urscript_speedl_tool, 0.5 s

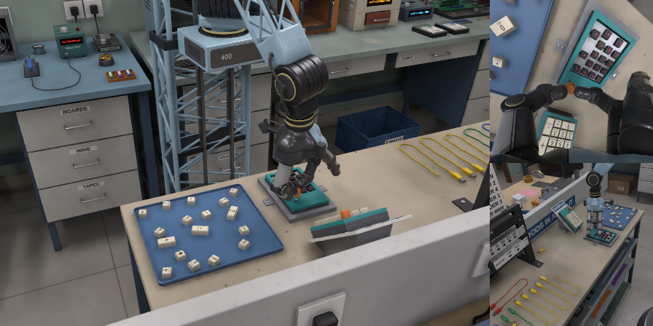R 126 624 849, 6 100 7, 68 -9 73, 10, tips 0 -19 158, 30 111 168, 0 14 160, -30 110 168. Camera 686, 1 55 84, 100 -1 0

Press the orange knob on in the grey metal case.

speedl(in_tool([0.000, -0.002, 0.000, 0.00, -0.01, 0.01]), a=5)
rq_move(255)
set_thumb([0.000, 0.000, 0.000])
set_index([0.000, 0.000, 0.000])
set_middle([0.000, 0.000, 0.000])
set_ring([0.000, 0.000, 0.000])
